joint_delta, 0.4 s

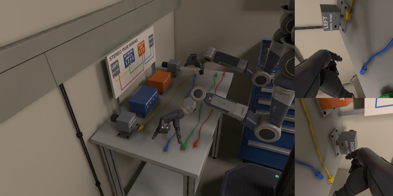R joints -4 19 2 87 -39 -62 -10, 571 -321 78, 7 -69 -73, 100 4 6, 72, tips 15 -12 123, 15 106 124, 6 44 75, -10 40 66, -21 39 60. L joints -6 9 4 94 -50 -69 -3, 487 363 63, -12 76 -64, -99 -16 0, 72, tips 15 12 123, 15 -106 124, 6 -44 74, -10 -40 66, -21 -39 60. Torso joints 651. Base. Camera 206 966 736, 42 -72 -56, -89 -45 -9

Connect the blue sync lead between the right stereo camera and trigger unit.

R474469528489447531478499t500500500i500500500m500499500r500500500l500500500 L500500500499500500500499t500500500i500500500m500500500r500500500l501500500 B500500500
